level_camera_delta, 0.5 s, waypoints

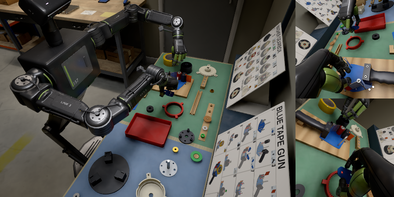R 50 686 731, 1 100 -1, 62 0 79, 16, tips 18 25 107, 18 67 108, 6 45 65, -10 41 58, -22 41 53. L 109 665 962, -20 97 -13, -23 8 97, 7, tips 14 -36 124, 24 -58 125, 6 -57 125, -10 -40 66, -21 -39 59. Base. Camera 799, -5 70 71, 100 7 0

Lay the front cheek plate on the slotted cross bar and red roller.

R501501504500500500485t500504498i501495498m500500500r500500500l500500500 L501502504500500500501t500500500i500500500m500500500l500500500 B500581500
